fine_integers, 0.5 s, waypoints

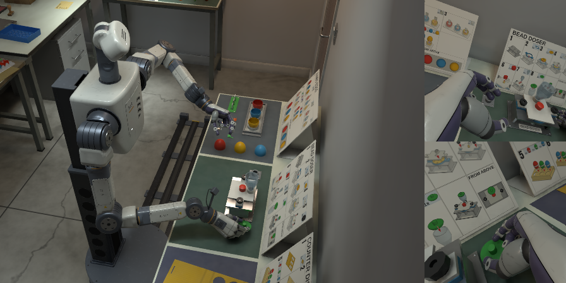R 594 -139 24, 57 57 -59, 71 -70 1, 18, tips 15 24 124, 15 70 125, 6 43 75, -10 41 66, -22 39 60. L 448 199 211, 29 -76 -59, -93 -36 0, 41, tips 15 -19 124, 24 -74 126, 7 -75 125, -10 -40 66, -21 -39 60. Base. Camera 667 -1271 1405, -14 75 -64, 98 19 2
59359,-13894,2371,-23331,-9784,-11892,1786,1537,2388,12418,1527,7009,12540,611,4339,7482,-988,4068,6630,-2153,3928,5995,44836,19907,21106,19918,-13634,10162,4093,1486,-1878,12443,2366,-7443,12568,652,-7500,12534,-951,-4047,6631,-2117,-3894,5967,0,0,0

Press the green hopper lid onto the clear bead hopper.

59356,-13893,2369,-23336,-9778,-11880,580,1549,3107,12422,1543,6017,12553,599,4335,7454,-989,4067,6641,-2133,3930,6002,44875,19903,21075,19919,-13630,10158,4052,1501,-1923,12459,2362,-7439,12570,649,-7498,12482,-958,-4078,6634,-2139,-3894,5934,0,8,1
